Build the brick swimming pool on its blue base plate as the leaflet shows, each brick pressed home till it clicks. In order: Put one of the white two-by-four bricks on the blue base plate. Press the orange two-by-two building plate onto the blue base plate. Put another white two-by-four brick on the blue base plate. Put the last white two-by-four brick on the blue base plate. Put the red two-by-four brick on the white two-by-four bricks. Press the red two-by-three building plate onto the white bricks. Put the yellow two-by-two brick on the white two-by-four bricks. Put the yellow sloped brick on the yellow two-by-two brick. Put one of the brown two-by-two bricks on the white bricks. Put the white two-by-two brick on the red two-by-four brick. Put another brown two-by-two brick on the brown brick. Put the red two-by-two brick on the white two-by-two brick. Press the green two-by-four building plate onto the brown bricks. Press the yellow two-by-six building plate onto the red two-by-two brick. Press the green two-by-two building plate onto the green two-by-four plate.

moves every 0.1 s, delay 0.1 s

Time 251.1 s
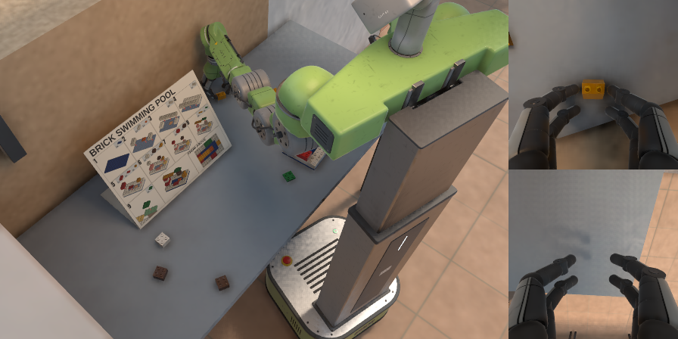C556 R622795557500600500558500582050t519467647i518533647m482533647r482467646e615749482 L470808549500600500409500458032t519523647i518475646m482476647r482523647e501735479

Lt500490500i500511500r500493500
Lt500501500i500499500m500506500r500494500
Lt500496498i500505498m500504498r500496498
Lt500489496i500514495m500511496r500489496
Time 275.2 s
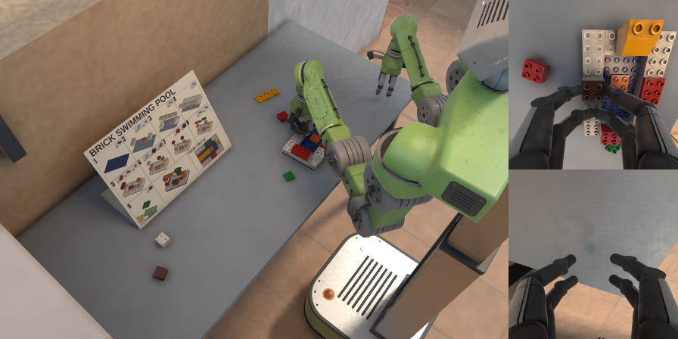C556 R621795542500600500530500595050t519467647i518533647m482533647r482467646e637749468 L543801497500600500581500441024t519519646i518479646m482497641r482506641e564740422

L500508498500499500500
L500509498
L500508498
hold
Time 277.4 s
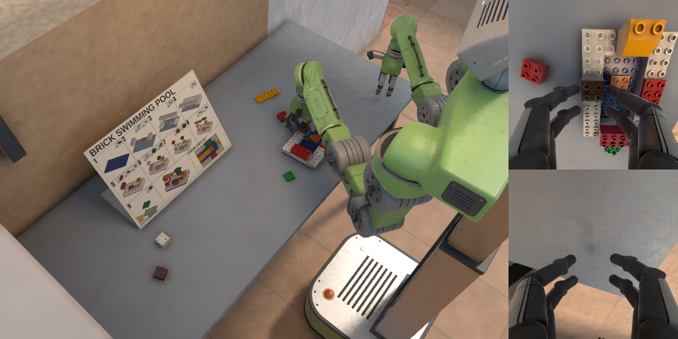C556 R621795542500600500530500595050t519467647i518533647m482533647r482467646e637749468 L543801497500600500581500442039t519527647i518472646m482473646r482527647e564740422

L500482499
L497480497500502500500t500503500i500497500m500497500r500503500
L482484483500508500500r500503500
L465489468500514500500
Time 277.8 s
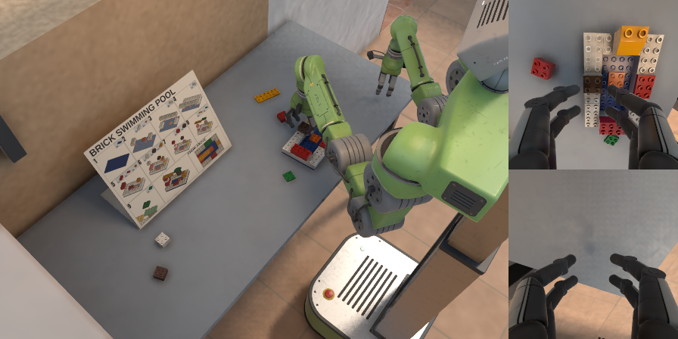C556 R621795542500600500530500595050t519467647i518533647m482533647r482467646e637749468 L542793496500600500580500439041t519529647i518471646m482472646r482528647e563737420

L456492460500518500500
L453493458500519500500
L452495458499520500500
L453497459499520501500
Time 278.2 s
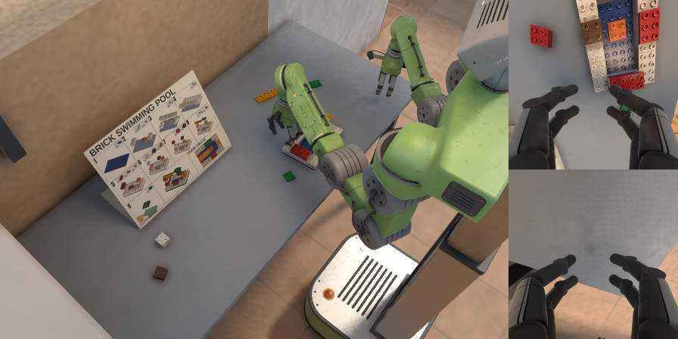C556 R621795542500600500530500595050t519467647i518533647m482533647r482467646e637749468 L522790479500600501561501421044t519530647i518470646m482470646r482530647e557739410

L453498459499519501500
L453499458499519500500
L453500458500520500500
L453501458500520501500
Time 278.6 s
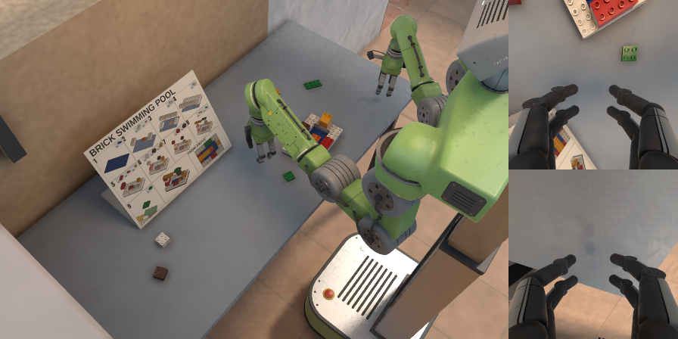C556 R621795542500600500530500595050t519467647i518533647m482533647r482467646e637749468 L502789461501600501535500406044t519530647i518470646m482470646r482530647e551741403

L453501458499519501500
L453501458499519501500
L453500459500519501500
L453501459500519501500
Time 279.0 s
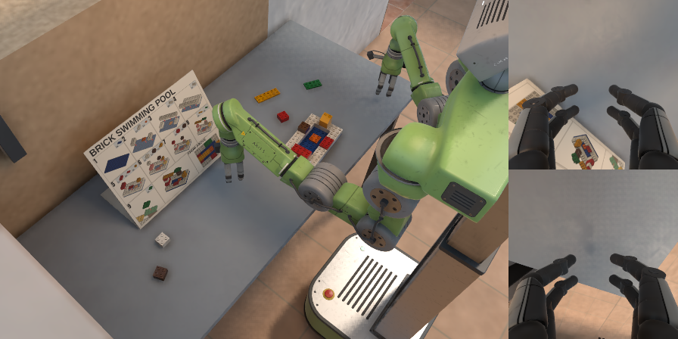C556 R621795542500600500530500595050t519467647i518533647m482533647r482467646e637749468 L481790443501600501505501400044t519530647i518470646m482470646r482530647e541743399

L453502458500520501500
L453503458500520501500
L454503459499519501500
L454504459499519502500
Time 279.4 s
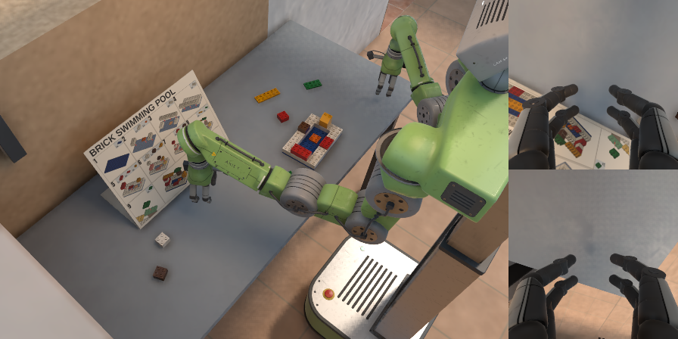C556 R621795542500600500530500595050t519467647i518533647m482533647r482467646e637749468 L460791425501600501476501403044t519530647i518470646m482470646r482530647e527742395

L453506459500519502500
L455507460500519501500
L461507465500517502500
L467506472500513502500
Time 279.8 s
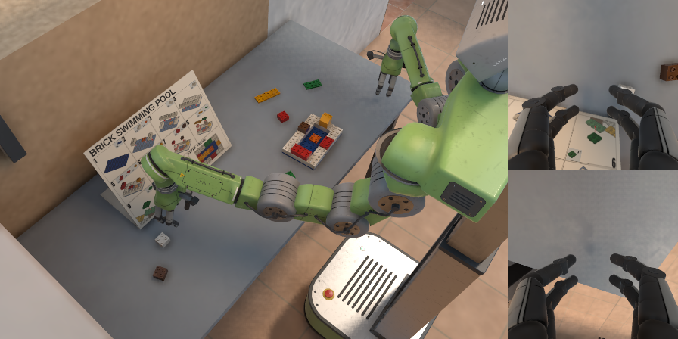C556 R621795542500600500530500595050t519467647i518533647m482533647r482467646e637749468 L439794408502600500449501414045t519530647i518470646m482470646r482530647e512738390

L476504480500509502500
L485503487500506502500
L494501494
L499499499499501501500
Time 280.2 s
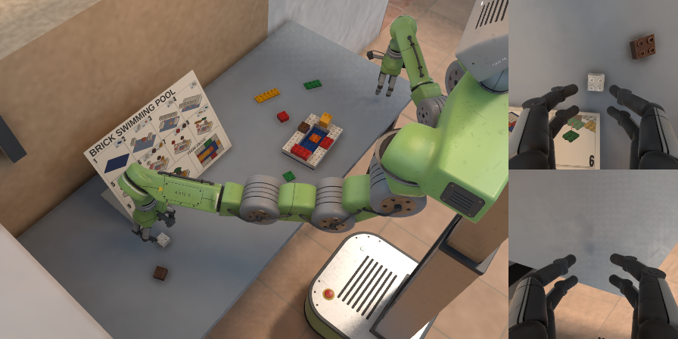C556 R620795542500600500530500595050t519467647i518533647m482533647r482467646e637749468 L430797400501600501438501421045t519530647i518470646m482470646r482530647e506735387

hold
L501499500500500501500
hold
hold
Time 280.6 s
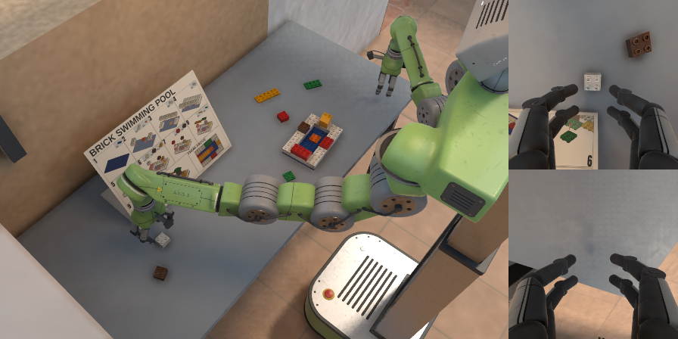C556 R621795542500600500530500595050t519467647i518533647m482533647r482467646e637749468 L430797400500600500438500422045t519530647i518470646m482470646r482530647e506735387

hold
hold
L502499501
L502499502
hold
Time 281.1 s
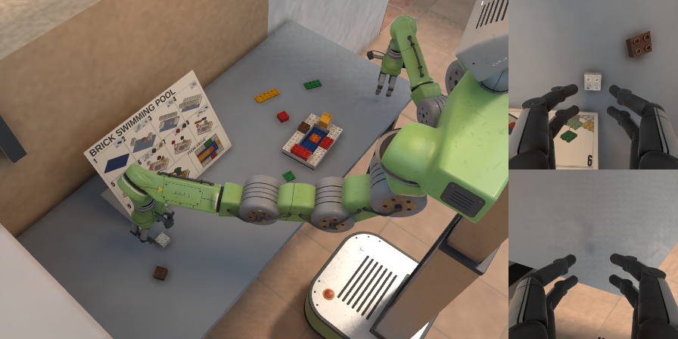C556 R621795542500600500530500595050t519467647i518533647m482533647r482467646e637749468 L430797400500600500438500421045t519530647i518470646m482470646r482530647e506735388

hold
hold
L501509500
L501518500
L501521500
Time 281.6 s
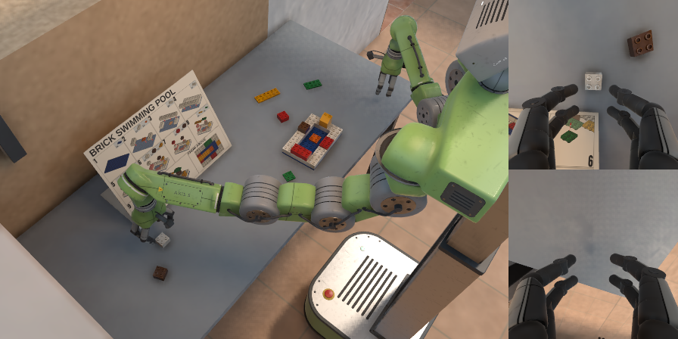C556 R621795542500600500530500595050t519467647i518533647m482533647r482467646e637749468 L430800400500600500438500421045t519530647i518470646m482470646r482530647e506737388

L501518500
L501513500
L501508500
hold
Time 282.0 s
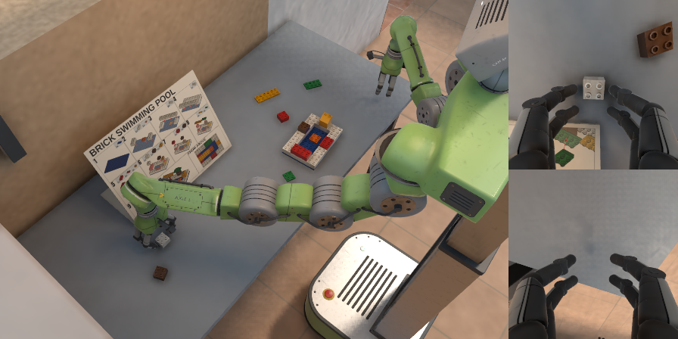C556 R620795542500600500530500595050t519467647i518533647m482533647r482467646e637749468 L430807400500600500438500421045t519530647i518470646m482470646r482530647e506738388

hold
Lt500497500i500502500m500502500r500497500
Lt500491500i500508500m500508500r500492500
Lt500488500i500512500m500511500r500488500
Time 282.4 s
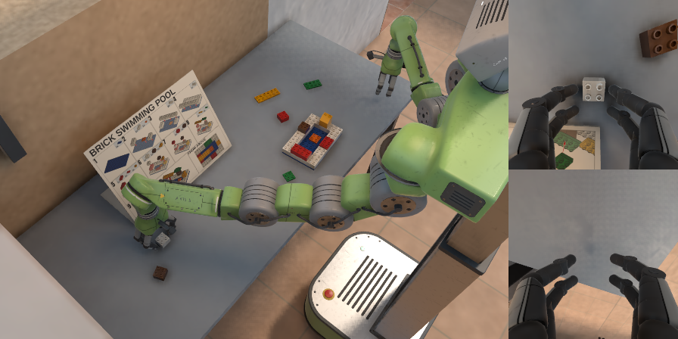C556 R621795542500600500530500595050t519467647i518533647m482533647r482467646e637749468 L430808400500600500438500421039t519527647i518472646m482472646r482528647e506738388

Lt500488500i500512500m500511500r500488500
Lt500495500i500511500m500511500r500489500
Lt500495498i500507498m500504499r500495498
Lt500489495i500515494m500509496r500490495
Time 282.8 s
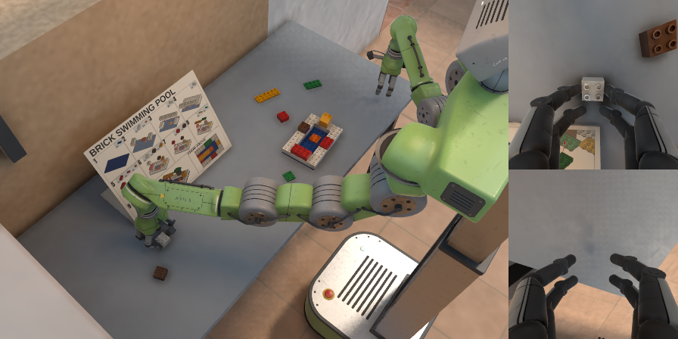C556 R621795542500600500530500595050t519467647i518533647m482533647r482467646e637749468 L430807400500600500438500421027t519521648i518477648m482484646r482515646e506738388

Lt500484493i500522490m500514493r500485492
Lr500487494
Lt500483494i500524491m500510496r500490496
hold
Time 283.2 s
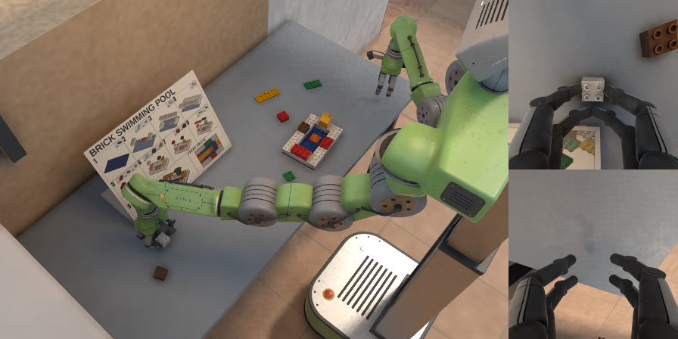C556 R621795542500600500530500595050t519467647i518533647m482533647r482467646e637749468 L430808400500600500438500421026t519520647i518478647m482493642r482505641e506738388

hold
L502493500
L502487500
L501480500
L504476502
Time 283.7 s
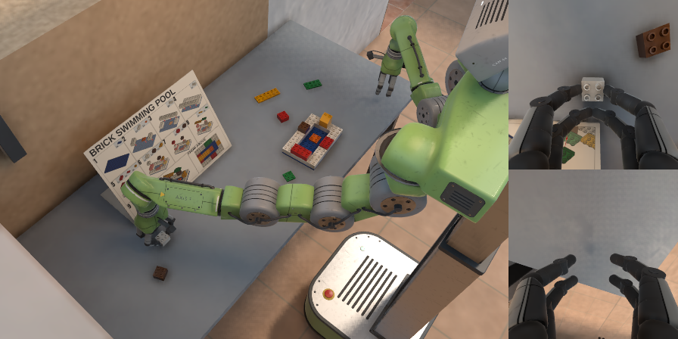C556 R621795542500600500530500595050t519467647i518533647m482533647r482467646e637749468 L430803400500600500438500421026t519520647i518478647m482493642r482505641e506737388

L520479513
L538485526
L548488532500499499500
L550489535
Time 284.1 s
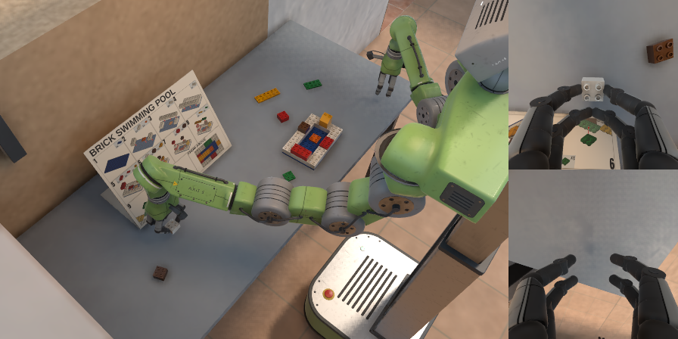C556 R621795542500600500530500595050t519467647i518533647m482533647r482467646e637749468 L443795410499600500438499421026t519520647i518478647m482493642r482505641e518743391

L551491535
L551493535500499499500
L550495535
L551497535
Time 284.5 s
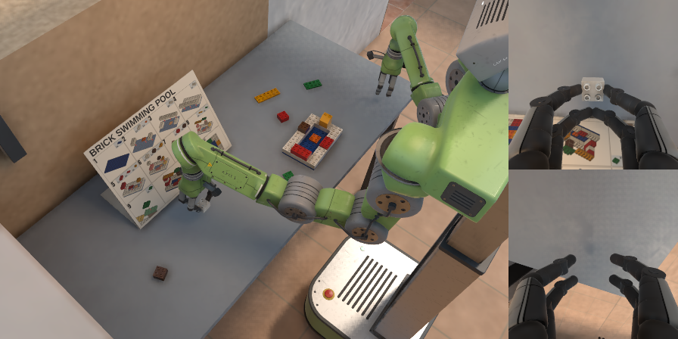C556 R621795542500600500530500595050t519467647i518533647m482533647r482467646e637749468 L465792425498600500439499420026t519520647i518478647m482493642r482505641e535746395

L551497535
L551498536500499498500
L551498536
L550498535
